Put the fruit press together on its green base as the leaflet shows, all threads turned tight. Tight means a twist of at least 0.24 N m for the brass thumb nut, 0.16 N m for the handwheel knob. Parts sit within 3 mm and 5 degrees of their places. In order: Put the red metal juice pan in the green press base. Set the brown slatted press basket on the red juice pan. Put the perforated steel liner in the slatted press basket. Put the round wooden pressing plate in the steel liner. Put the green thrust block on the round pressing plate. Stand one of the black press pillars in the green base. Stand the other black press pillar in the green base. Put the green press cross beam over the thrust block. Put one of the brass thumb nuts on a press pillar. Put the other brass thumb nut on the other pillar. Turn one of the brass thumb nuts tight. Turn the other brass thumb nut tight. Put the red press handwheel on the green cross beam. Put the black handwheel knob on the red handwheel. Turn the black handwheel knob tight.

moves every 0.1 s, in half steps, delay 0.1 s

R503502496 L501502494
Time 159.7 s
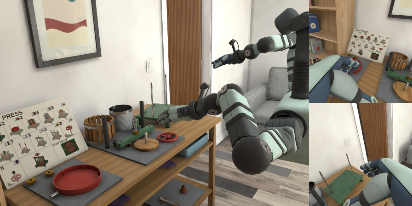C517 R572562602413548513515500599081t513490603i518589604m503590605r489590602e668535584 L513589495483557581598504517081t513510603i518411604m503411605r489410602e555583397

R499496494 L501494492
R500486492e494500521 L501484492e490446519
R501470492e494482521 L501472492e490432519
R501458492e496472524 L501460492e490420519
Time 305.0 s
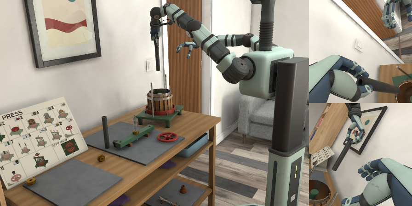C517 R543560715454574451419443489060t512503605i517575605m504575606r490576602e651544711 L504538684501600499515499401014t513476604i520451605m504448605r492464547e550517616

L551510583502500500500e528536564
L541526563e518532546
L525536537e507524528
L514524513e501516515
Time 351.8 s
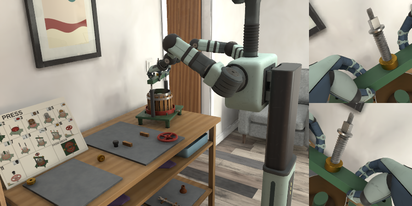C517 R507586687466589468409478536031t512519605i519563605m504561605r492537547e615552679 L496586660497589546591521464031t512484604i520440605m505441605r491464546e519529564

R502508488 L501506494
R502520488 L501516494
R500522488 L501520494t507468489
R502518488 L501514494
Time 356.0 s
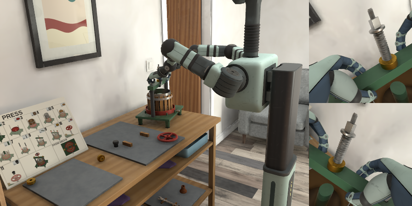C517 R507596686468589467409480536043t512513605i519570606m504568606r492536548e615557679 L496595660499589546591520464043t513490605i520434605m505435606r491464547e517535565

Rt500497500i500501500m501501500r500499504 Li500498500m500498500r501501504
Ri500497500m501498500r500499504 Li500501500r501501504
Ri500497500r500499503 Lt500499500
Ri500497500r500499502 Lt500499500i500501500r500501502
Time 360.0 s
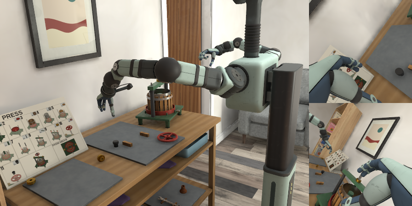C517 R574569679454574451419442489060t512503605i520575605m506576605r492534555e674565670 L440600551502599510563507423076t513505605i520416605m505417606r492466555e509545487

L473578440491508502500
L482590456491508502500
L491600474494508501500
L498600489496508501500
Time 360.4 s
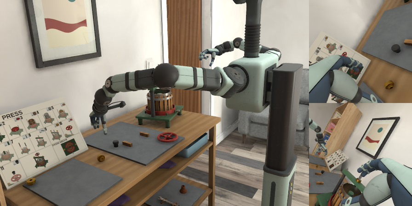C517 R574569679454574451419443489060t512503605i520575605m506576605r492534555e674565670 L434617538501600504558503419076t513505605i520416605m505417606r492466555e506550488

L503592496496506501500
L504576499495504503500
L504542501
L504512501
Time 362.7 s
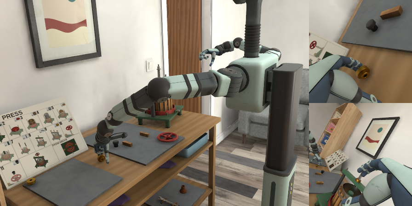C517 R575569679454574451419442489060t512503605i520575605m506576605r492534555e674565670 L434648537500600500551500414076t513505605i520416605m505417606r492466555e501563495

L509496487
L506492489
L503482494
L500474500e503494493
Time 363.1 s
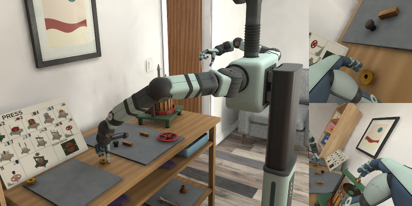C517 R575569679454574451419443489060t512503605i520575605m506576605r492534555e674565670 L435648535500600500551500414076t513505605i520416605m505417606r492466555e502562492

L500480502
hold
hold
L502498498
L502498500500502500500t500499500i500501500m500501500
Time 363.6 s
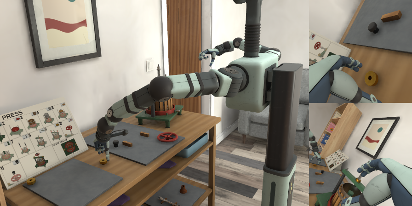C517 R575569679454574451419443489060t512503605i520575605m506576605r492534555e674564670 L435644536500600500551500414076t513505605i520416605m505417606r492466555e503561491

L499500508500508500500t500496500i500505500m500504500
L493500517500514500500t500493500i500508500m500508500
L490502520500518500500t500490500i500510500m500510500
L492502519500516500500t500490500i500509500m500510500
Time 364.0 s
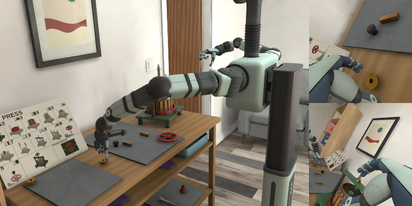C517 R575569679454574451419443489060t512503605i520575605m506576605r492534555e674564670 L434645538500600500545500411064t513500605i520423606m505423606r492466555e501562494

L496502511500510500500t500497500i500504500m500505500
Lt500498500i500503500m500503500
Lt500498500
hold
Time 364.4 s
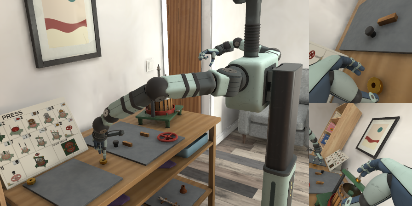C517 R574569679454574451419443489060t512503605i520575605m506576605r492534555e674564670 L432645540500600499539500408051t513493605i520430606m505430606r492466555e500563498

Lt500501500
Lt500494500i500504500m500504499r500500499
L502506498t500499500i500500499m500500499r500499500
L503522496t500495499i500502499m500502499r500500499
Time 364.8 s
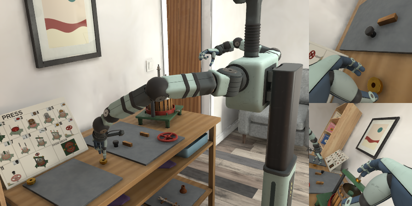C517 R575569679454574451419443489060t512503605i520575605m506576605r492534555e674564670 L432645540500600500539500408046t513490605i520432606m505432605r492466555e500563498

L503532494t500501499i500498500m500498500r500500501
L503534496
L502526498502500500500
L502512498
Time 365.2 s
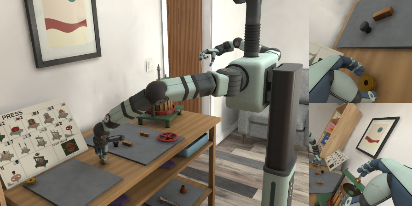C517 R575569679454574451419443489060t512503605i520575605m506576605r492534555e674564670 L433652540500600499539500408047t513490604i520431605m505431605r492466556e499567500

hold
hold
Lt500496500i500503500m500503500
Lt500494500i500505500m500505500
Li500505500
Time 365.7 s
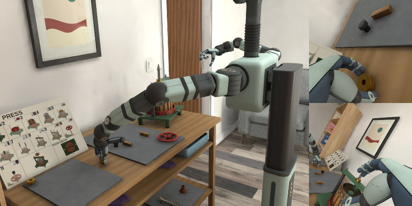C517 R575569679454574451419442489060t512503605i520575605m506576605r492534555e674564670 L433653540500600500539500408044t513489604i520432605m505432605r492466556e499568500

Lt500496500i500505500m500505500
Lt500496500i500505500m500505500
Li500505500
Lt500497500i500505500m500504500
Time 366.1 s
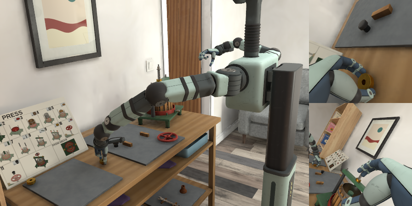C517 R575569679454574451419443489060t512503605i520575605m506576605r492534555e674564670 L433653540500600500539500408033t513484604i520438605m505438605r492466556e499568500

Lt500502500i500505500m500504500
Li500505500m500500501
Lt500496500i500501500m500501500r500500499
Lt501488498i500502499m500503498r500500498
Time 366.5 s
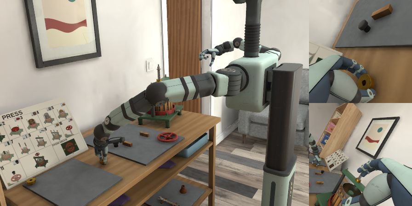C517 R575569679454574451419443489060t512503605i520575605m506576605r492534555e674564670 L433653540500600500539500408031t513485604i520443606m505440606r492466556e499568500

Lt500489499i499503499r500500497
Lt500493499m500503499
Li499505499m500504499r500500498
Lt500493499r500500498
Lt500491499i500507499m500506499r500500498
Lt500491498r500500498
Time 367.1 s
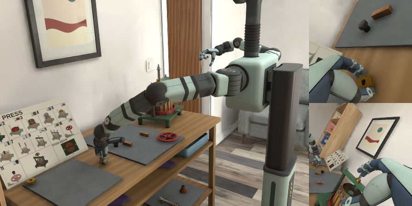C517 R575569679454574451419443489060t512503605i520575605m506576605r492534555e674564670 L433653540500600500539500408028t513482604i520442605m505441605r492466552e499568500

L504480501500498500500t500490498r500500498
L511450508500494500500t500489498r500500498
L523424519500488500500i499505498r500499498
L541414532500480500500t501488497i499506498r500499498
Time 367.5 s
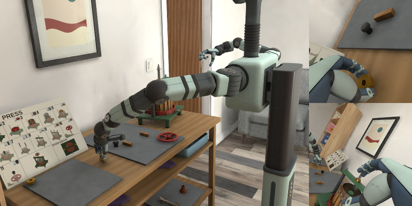C517 R574569679454574451419443489060t512503605i520575605m506576605r492534555e674564670 L433648540500600500541500409028t512483605i520444606m506441605r492466550e500564498

L551412540500476500500t502486497m500506498
L555412545500474500500r500499499e526464460
L553416545500474500500
L551414544500472500500m499506498
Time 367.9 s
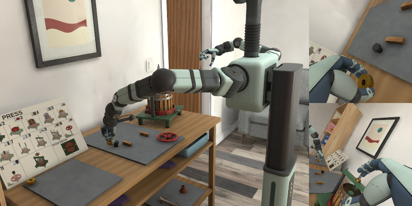C517 R575569679454574451419442489060t512503605i520575605m506576605r492534555e674564670 L443630548500600500556500417027t513482604i520444605m506441605r492465548e506553488

L551412544500472500500
L552412547500474500500
L554414547500474500500
L554412547500474500500
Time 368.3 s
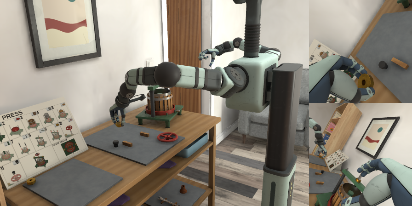C517 R574569679454574451419443489060t512503605i520575605m506576605r492534555e674564670 L454613558500600500571500430027t513482604i520444605m505441605r492464547e509546485

L553414545500474500500
L553414545500474500500
L553414545502474500500e510434555
L555416545502474498500e515434560
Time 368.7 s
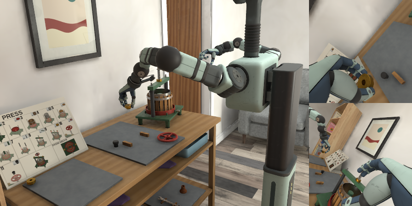C517 R575569679454574451419443489060t512503605i520575605m506576605r492534555e674564670 L465594567499600499584500446027t513482604i520444605m505441605r492464547e510533493

L551420542500474498500e521434563
L546428537500476500500e529436562
L532448526500484500500e528450546
R501498496 L514474511500492500500
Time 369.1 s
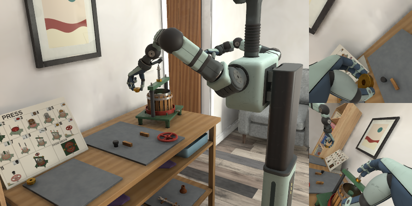C517 R575569680454574451419443489060t512503605i520575605m506576605r492534555e674564670 L475579576500600500592500461027t513482604i520444605m505441605r492464547e515519505

L502494498
hold
hold
hold
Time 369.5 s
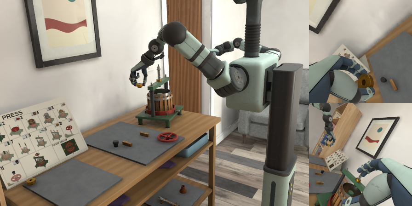C517 R575569680454574451419442489060t512503605i520575605m506576605r492534555e674564670 L478575578500600500594500466027t513482604i520444605m505441605r492464547e517516508

hold
L503498496
hold
hold
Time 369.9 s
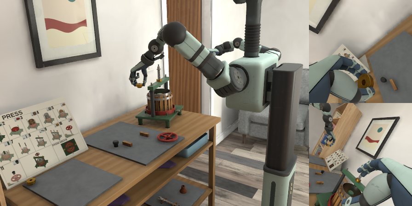C517 R575569680454574451419442489060t512503605i520575605m506576605r492534555e674564670 L478575578500600500594500466027t513482604i520444605m505441605r492464547e517516508

hold
B500499497
B501496487
B503491473
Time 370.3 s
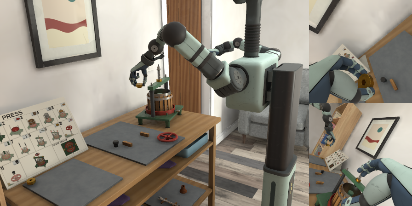C517 R575569680454574451419443489060t512503605i520575605m506576605r492534555e675564670 L478575578500600500594500466027t513482604i520444605m505441605r492464547e517516508

B505486459
B506482446
B506479437
B507476431
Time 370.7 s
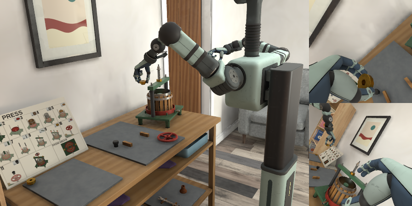C517 R591569688449574457418443498060t512503605i520575605m506576605r492534555e689564668 L483575599500600500589500455027t513482604i520444605m505441605r492464547e514516525

B507475427
B507476427
B506477429
B506478435
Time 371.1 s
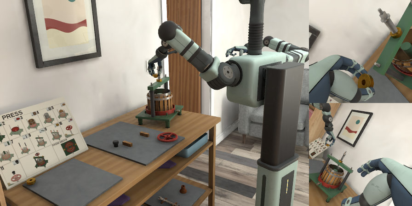C517 R621569700442574467419443514060t512503605i520575605m506576605r492534555e716564659 L498575632500600500579500439027t513482604i520444605m505441605r492464547e514516557

B506481444
Lt500487497i498507498m501506498 B505485455
B503490469
B502494483
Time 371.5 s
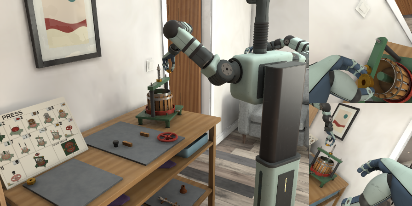C517 R654569706436574479424442530060t512503605i520575605m506576605r492534555e736564649 L520575663499600500566500425027t513482604i520444605m505441605r492464547e520516582

hold
hold
hold
hold
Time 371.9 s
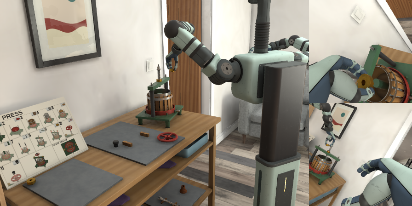C517 R658569705436574481425442532060t512503605i520575605m506576605r492534555e739564647 L523575667500600500564500423027t512482604i519444605m506441605r492464547e521516587

hold
hold
hold
hold
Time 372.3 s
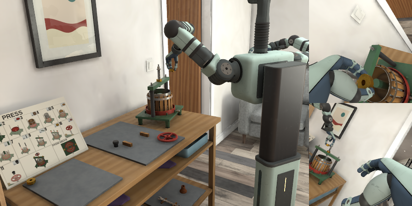C517 R658569706436574481425442532060t512503605i520575605m506576605r492534555e739564647 L523575667499600500564500423027t512482604i519444605m506441605r492464547e521516587

hold
L489504524
L481510555
L475516577500502500500
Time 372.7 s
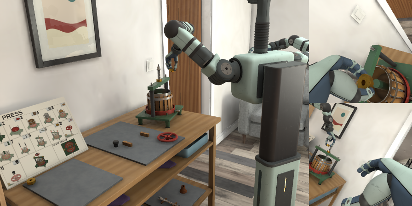C517 R658569705436574481425442532060t512503605i520575605m506576605r492534555e739564647 L522575669500600500564500423027t512482604i519444605m506441605r492464547e521516589

L474518585
L472518584
L473516580502502500500
L476514573
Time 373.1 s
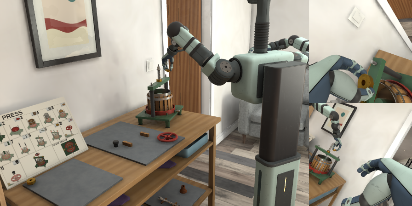C517 R658569706436574481425443532060t512503605i520575605m506576605r492534555e739564647 L517579687500600499563499422027t512482604i519444605m506441605r492464547e525518603

L481512559
L487506534t502486497i499506499m499506498
L494500509
hold
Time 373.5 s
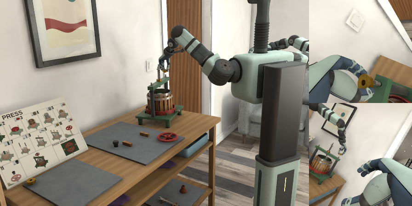C517 R658569706436574481425443532060t512503605i520575605m506576605r492534555e739564646 L513581701500600500562500422027t512482604i519444605m506441605r492464547e530523615

hold
hold
L506510501
L509520504
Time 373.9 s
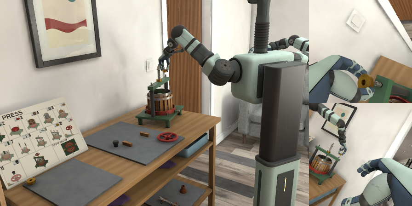C517 R658569705436574481425442532060t512503605i520575605m506576605r492534555e739564646 L512581701500600500562500422027t513482604i519443606m505441605r492464547e530523615

L506516501
L503504496
hold
hold
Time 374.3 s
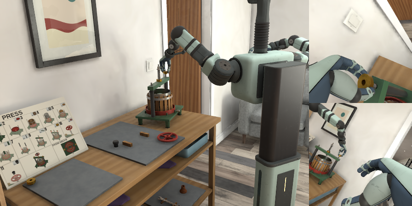C517 R658569706436574481425443532060t512503605i520575605m506576605r492534555e739564647 L514584702500600500562500422027t513482604i519443606m505441605r492464547e530524616

hold
Lt500487497
L498500498
L496502497
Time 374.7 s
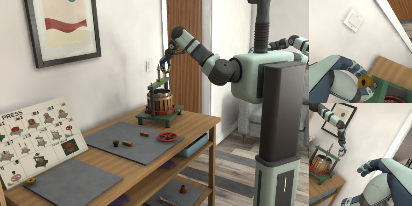C517 R658569705436574481425442532060t512503605i520575605m506576605r492534555e739564646 L514584702500600500562500422027t513482604i519443606m505441605r492464547e530524616

L497504495
L497504495
L499506496
L499506496
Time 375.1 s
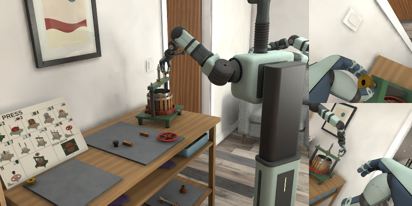C517 R658569705436574481425442532060t512503605i520575605m506576605r492534555e739564646 L514585702500600500562500422027t513482604i519443606m505441605r492464547e530524616

L501506496
hold
hold
hold
L499506496502500500500
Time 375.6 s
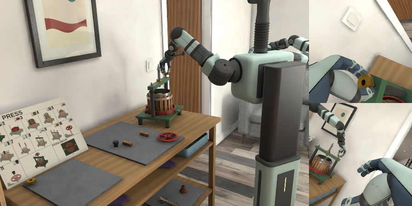C517 R658569705436574481425442532060t512503605i520575605m506576605r492534555e739564646 L514586701500600500562500422027t513482604i519443606m505441605r492464547e529525616

L499514496
L499512496
L499504496
hold
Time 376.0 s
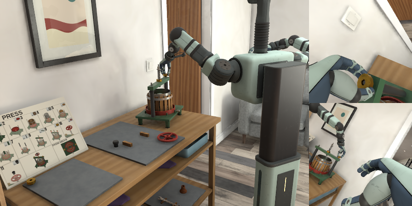C517 R658569705436574481425442532060t512503605i520575605m506576605r492534555e739564646 L514588702499600501562501422027t512482604i519443606m505441605r492464547e529525616

hold
Lt500494499i500504499m500503499
Lt500501500i500501500m500501500
Li500499500m500499500
Lt500501500
Li500499500m500499500
Lt500501500i500499500m500499500
Lt500505500i499495500m500495500
Lt500508500i499488499m500491499r500501504
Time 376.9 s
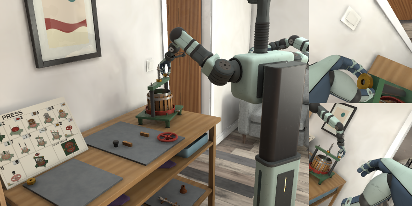C517 R658569705436574481425442532060t512503605i520575605m506576605r492534555e739564646 L514589701499600501562501422032t512484604i520440606m505438606r492464547e529525616

Li500490499
Lm500496500r500501505
Li501499500r500501504
Lr500501504
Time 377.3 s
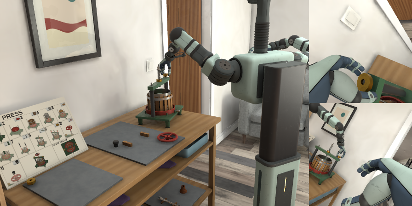C517 R658569705436574481425442532060t512503605i520575605m506576605r492534555e739564647 L514589701499600501562501422048t512491604i519430605m505430605r492466552e529525616

hold
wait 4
L497500495
hold
hold
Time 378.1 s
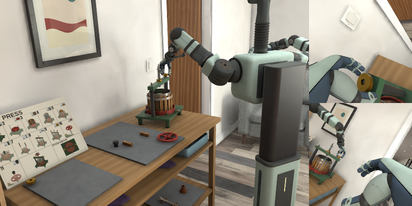C517 R658569705436574481425442532060t512503605i520575605m506576605r492534555e739564647 L514589701499600501562501422048t512491604i520430605m505430605r492466555e529525616

hold
L498468498
L498436498e515484499
L500412498
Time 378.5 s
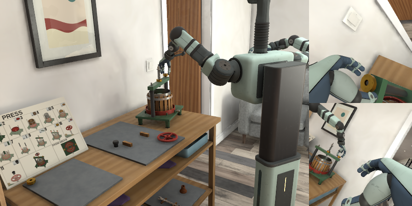C517 R658569706436574481425443532060t512503605i520575605m506576605r492534555e739564647 L513586701499600501562501422048t512491604i520430605m505430605r492466555e529525615

L500404498500500502500
L498408498
L498424498
L498458498
